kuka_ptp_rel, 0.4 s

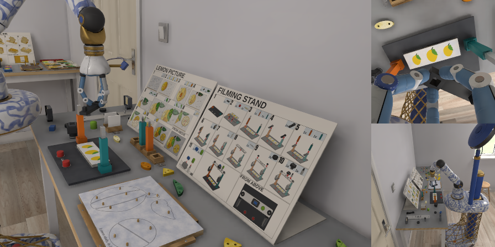R joints -15 35 -67 118 41 54 61, 367 -245 199, 1 -1 -100, -72 -69 0, 19, tips 0 -14 145, 17 9 146, -17 9 146. Torso joints 590. Base. Camera 86 -1207 476, 51 79 -33, 85 -53 4

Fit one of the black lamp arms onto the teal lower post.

PTP_REL {A1 12.29, A2 9.14, A3 -2.72, A4 -10.41, A5 6.22, A6 8.44, A7 22.90}
GRIP(4.2)
